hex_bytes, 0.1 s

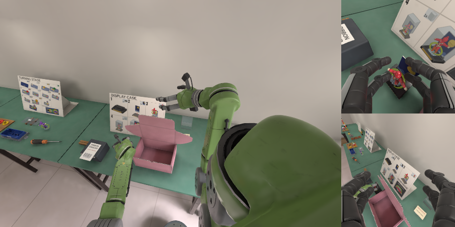R 2 366 468, -60 47 65, 74 0 68, 105, tips 18 -61 147, 18 60 147, -18 60 147, -18 -60 147. L -313 759 485, -40 65 65, 80 -10 59, 26, tips 19 21 147, 18 -21 147, -18 -21 147, -18 21 147. Base. Head -37 45. Camera 851, 0 71 71, 100 0 0

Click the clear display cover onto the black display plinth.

79F8898667B67C38512B28008008008008008008008008008008008008597DA775800800800AA48008438008007B88008007B8800800843800800800800800800
